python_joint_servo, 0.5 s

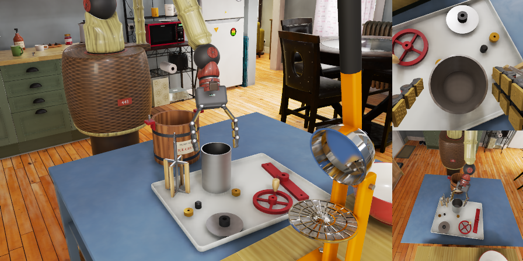R joints -13 36 40 75 -77 17 -71, 744 82 992, 46 -20 -87, -40 -92 0, 106. Torso joints 451. Base. Camera 1517 -452 1435, -79 48 -38, 53 85 -3
arm.servo_j([-0.227, 0.626, 0.700, 1.306, -1.338, 0.305, -1.239])
arm.gripper.move(0.106)
torso.move(0.451)
base.move(0.000, 0.000, 0.000)

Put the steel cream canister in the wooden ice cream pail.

arm.gripper.move(0.078)
